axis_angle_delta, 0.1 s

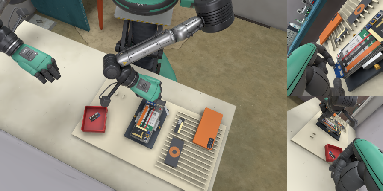R 536 -207 129, 5 19 -98, 27 94 20, 0, tips 21 44 80, 18 47 124, 6 44 74, -10 40 67, -23 39 60. L 524 121 40, -20 19 -96, -28 -95 -14, 17, tips 17 -24 107, 17 -68 108, 7 -44 66, -10 -41 59, -22 -41 54. Base. Camera 836 132 720, -43 -6 -90, -18 98 2

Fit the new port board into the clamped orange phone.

right position: 0.0 0.0 0.0; thumb: 0.0 0.0 0.0; index: 0.0 0.1 0.1; middle: 0.0 0.0 0.0; ring: 0.0 0.0 0.0; little: 0.0 0.0 0.0
left position: 0.0 0.3 0.1; rotation: 0.35 0.93 0.11 8.8; gripper: 0.2; thumb: 0.0 -0.4 -0.1; index: 0.1 0.5 -0.2; middle: 0.0 0.0 0.0; ring: 0.0 0.0 0.0; little: 0.0 0.0 0.0
